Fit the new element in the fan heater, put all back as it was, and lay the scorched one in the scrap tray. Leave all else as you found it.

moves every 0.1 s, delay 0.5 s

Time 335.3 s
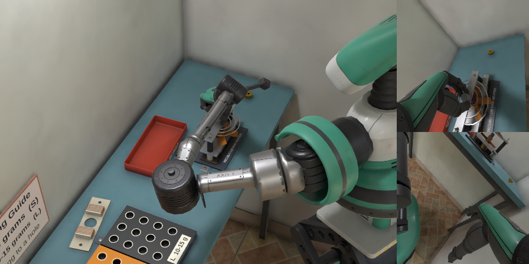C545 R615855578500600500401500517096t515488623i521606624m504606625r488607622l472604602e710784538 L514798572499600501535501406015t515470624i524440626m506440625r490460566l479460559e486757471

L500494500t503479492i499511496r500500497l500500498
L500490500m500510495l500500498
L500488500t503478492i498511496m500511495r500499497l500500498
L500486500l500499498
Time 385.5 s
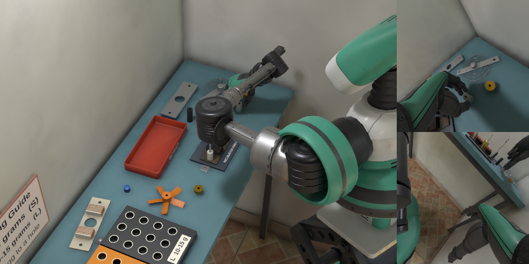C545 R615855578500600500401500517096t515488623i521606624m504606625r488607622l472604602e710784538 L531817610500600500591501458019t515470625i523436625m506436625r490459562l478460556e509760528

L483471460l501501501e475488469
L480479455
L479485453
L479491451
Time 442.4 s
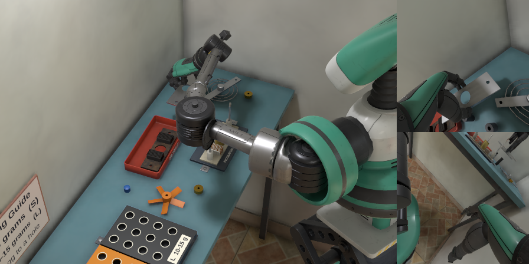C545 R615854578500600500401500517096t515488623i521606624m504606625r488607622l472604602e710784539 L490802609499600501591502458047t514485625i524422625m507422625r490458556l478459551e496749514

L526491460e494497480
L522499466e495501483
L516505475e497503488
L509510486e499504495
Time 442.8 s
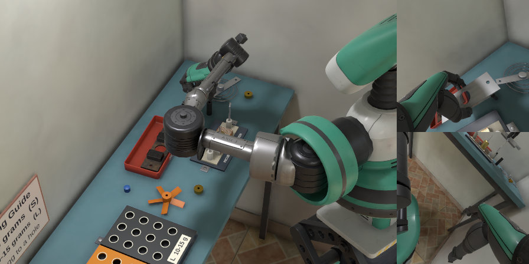C545 R615854578500600500401500517096t515488623i521606624m504606625r488607622l472604602e710784539 L501794592499600501591501458047t514485625i524422625m507422625r490457556l478458551e490746502

L503511495e499504498
hold
L500501501
hold
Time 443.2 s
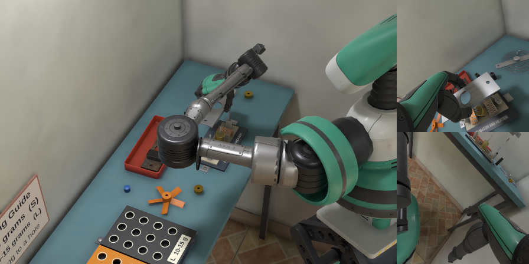C545 R615855578500600500401500517096t515488623i521606624m504606625r488607622l472604602e710784539 L511790576499600501591501458047t514485625i524422625m507422625r490457556l478458551e487745493

hold
hold
Lt505462488
hold
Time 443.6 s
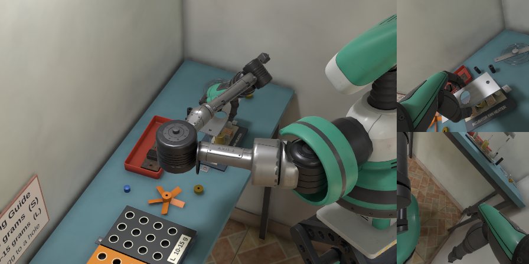C545 R615855578500600500401500517096t515488623i521606624m504606625r488607622l472604602e710785539 L514795571500600501591501458047t514485625i524422625m507422625r490457556l478458551e487746491

hold
L500502500
L500505500501499500500
L499506500
L499506499
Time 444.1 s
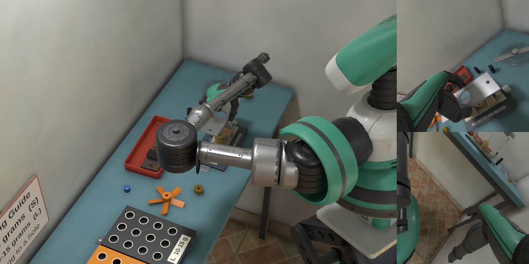C545 R615854578500600500401500517096t515488623i521606624m504606625r488607622l472604602e710784539 L514795571500600500591500458047t514485625i524422625m507422625r490457556l478458551e487746491

L500505499
L500505500
L500503500500500499500
hold
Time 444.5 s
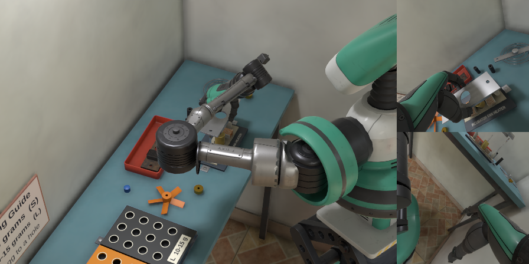C545 R615854578500600500401500517096t515488623i521606624m504606625r488607622l472604602e710784539 L514796571500600501591501458047t515485624i524422625m507422625r490457556l478458551e487747491

hold
hold
hold
L501503500
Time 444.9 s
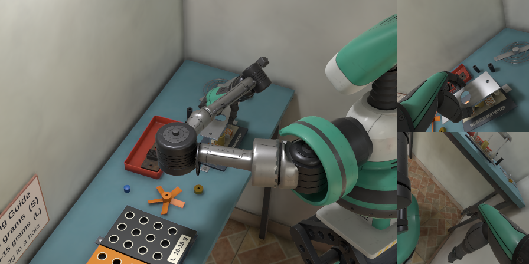C545 R615854578500600500401500517096t515488623i521606624m504606625r488607622l472604602e710784539 L514798571500600501591501459047t515485624i524422625m507422625r490457556l478458551e487748491

L501506500500501500500
L501505500t503462489i497521495
L500502501
L499500501
L498500499
L499500498
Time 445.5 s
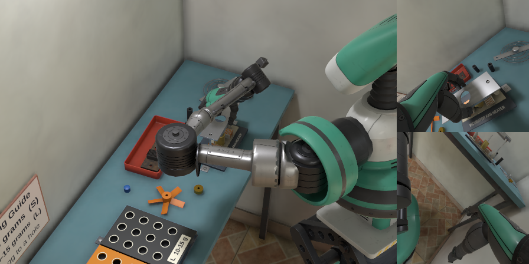C545 R615854578500600500401500517096t515488623i521606624m504606625r488607622l472604602e710784539 L514799571501600501591500459047t515485624i524422625m507422625r490457556l478458551e487748491

L500500497
L501500498
L502500499
L501501500
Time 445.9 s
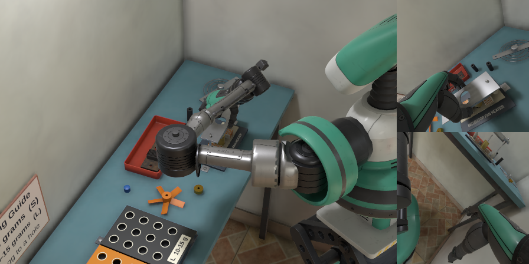C545 R615854578500600500401500517096t515488623i521606624m504606625r488607622l472604602e710784539 L514801572501600501591500458047t515485624i523422625m506422625r490457556l478458551e487749491

L500502500
L500505500
L500509500
L500517500
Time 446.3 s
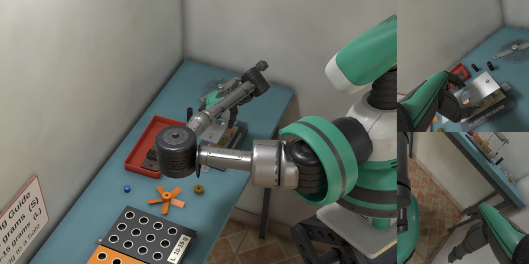C545 R615855578500600500401500517096t515488623i521606624m504606625r488607622l472604602e710784539 L514801571501600502591500458047t515485624i523422625m506422625r490457556l478458551e487749490

L500522500t502462489e501506501
L500521500
L500518499t501471493i499516497m500514496
L500513499t501490499i500505499m500505499
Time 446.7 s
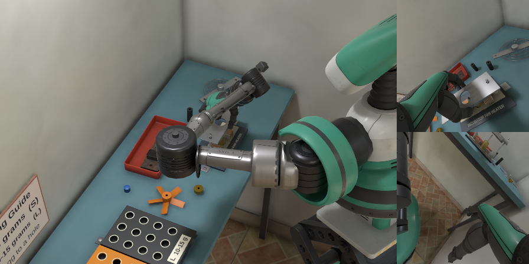C545 R615854578500600500401500517096t515488623i521606624m504606625r488607622l472604602e710784539 L514803571501600501591500458047t515485624i523422625m506422625r490457556l478458551e487750490

L500508499t501500500i500499500m500499500
L500504500t501501500i500499500
Lt500501500i500498500m500498500
Lt500501500i500498500m500498500
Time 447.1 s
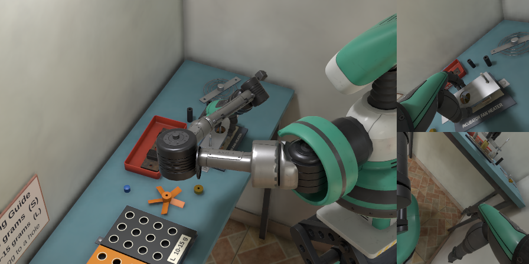C545 R615854578500600500401500517096t515488623i521606624m504606625r488607622l472604602e710784539 L514811571501600501591500458047t514485624i523422625m506422625r490457556l478458551e487753491

L500500500500501500500t500506500i500494500m500494500r500501501l500501501
Lt500508500i500492500m500492500r500503503l500500503
Lt500505500i500494500m500495500r500502506l500501504
L500498500t500501500i500499500m500499500l501502506
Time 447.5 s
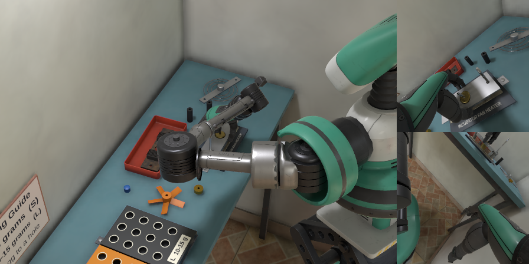C545 R615854578500600500401500517096t515488623i521606624m504606625r488607622l472604602e710784539 L514815571501600501591500458051t515487624i523421625m507421625r490457556l478458551e487755491

L500496500t500498500r500500503l501502503
L500493500r500500502
L500487500r500500502l500500502
L500479500t500498500i500503500m500503500r500500504l501501503
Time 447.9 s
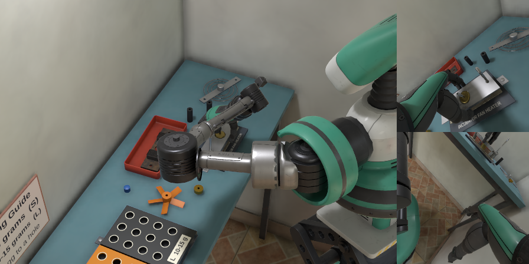C545 R615855578500600500401500517096t515488623i521606624m504606625r488607622l472604602e710784539 L514815571501600501590500457062t515492625i523415625m507415626r490459557l478458552e487755491

L499466501500502500500t500493500i500508500m500508500e498484498
L496456504500503501500t500489500i500512500m500512500e498480498
L489458513500504501500t500489500i501512500m500512500e500482502
L481468523499504500500t500490500i500512500m500513500
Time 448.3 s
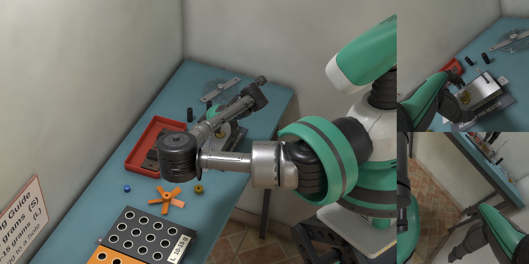C545 R615855578500600500401500517096t515488623i521606624m504606625r488607622l472604602e710784539 L514814571501600501590500457064t515493625i523414625m507414626r490460562l478460557e487754491

L474487532499505500500t500490500i500511500m500506500
L470505537500505500500t500490500i500505500m500506500
L469518537500504500500t500498499m500503499
L472526534500504500500t501487496i499508498m499510497r500500498l500499498e505508517
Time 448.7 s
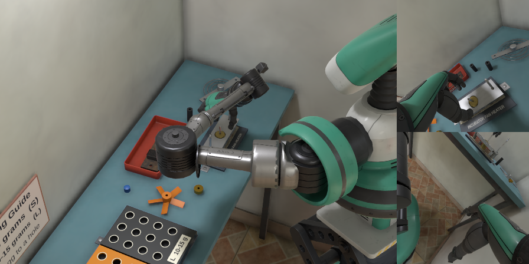C545 R615854578500600500401500517096t515488623i521606624m504606625r488607622l472604602e710784539 L513800572500600502589501455051t515487625i523421625m507421626r490460566l479461560e487748490

L477531528501504501500t500499500i500501500m500501500r499500500l500499500e505509514
L483531521501504501500t501487497i499506498m500505498r500500499l500500499e505511511
L491525511t500505502i501497501m500497502r500500501l500500501
L497517503501501501500t500503501m500498501r500500501
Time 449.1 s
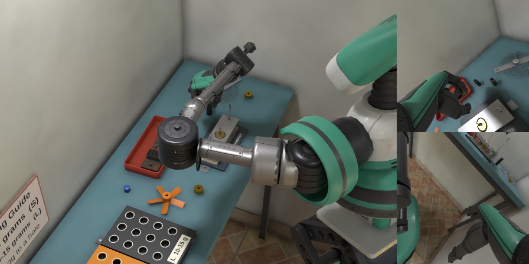C545 R615855578500600500401500517096t515488623i521606624m504606625r488607622l472604602e710784539 L503793585500600500586500449026t515475625i524434626m507432626r490460566l479461560e487746494

L500509500l500500501
hold
hold
hold
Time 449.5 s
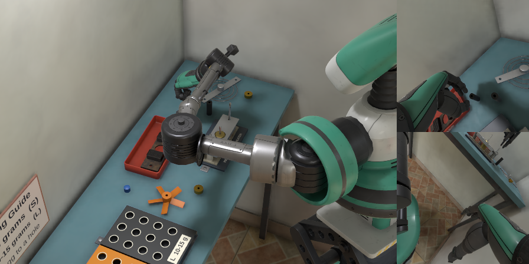C545 R615854578500600500401500517096t515488623i521606624m504606625r488607622l472604602e710784539 L493805597500600500583500444015t515468623i523438625m506437624r490460565l479460559e490750501

hold
L500504499
L500508499
L499511500
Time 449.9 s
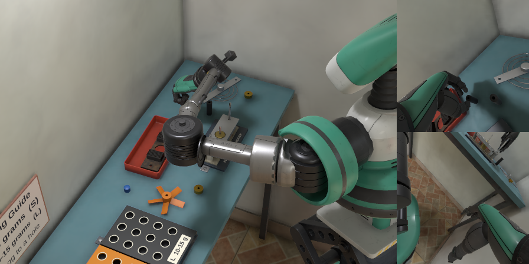C545 R615854578500600500401500517096t515488623i521606624m504606625r488607622l472604602e710784539 L492810598499600500582501443020t515471624i524436625m506436625r490460566l479461560e490752501

L500512501t500497500i500503500m500503500
L500510501t500495500i500505500m500505500
L500508500i500506500m500505500
Lt500496500i500506500m500506500
Lt500501500i500506500m500506500
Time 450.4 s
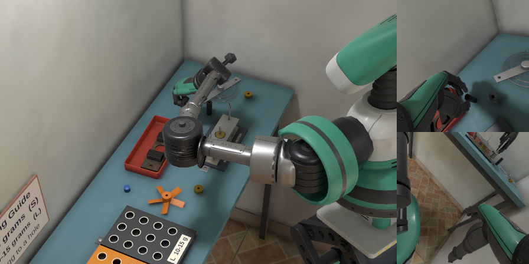C545 R615854578500600500401500517096t515488623i521606624m504606625r488607622l472604602e710784539 L492812598499600500582501443020t515471624i524436625m506436625r490460566l479461560e490753501

Lt500496499i499502499m500502499
Lt501490497i499503498m500502498r500500498l500500498
Lt502483495i498503498m500503497r500500497l501500497
Li499505498m500505497
